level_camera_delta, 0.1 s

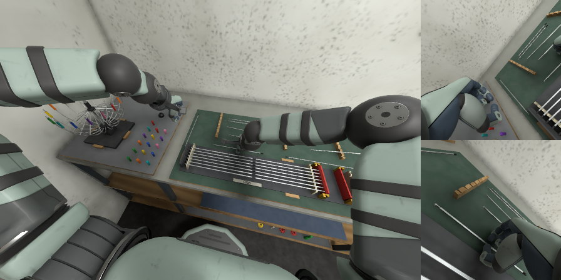R 129 543 370, -13 99 -4, 34 8 94, 3, tips 14 28 91, 15 50 92, 6 37 62, -9 34 55. L -117 354 379, 0 100 0, -21 0 -98, 2, tips 14 -29 91, 15 -51 92, 5 -37 62, -8 -34 55. Base. Head 12 52. Camera 557, 0 79 61, 100 0 0

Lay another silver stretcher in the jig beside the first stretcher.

R500503501500500500501t500499500i500500500m500500500r500500499 L500500500500500500501t500500500i500500500m500500500r500500500 B500500500
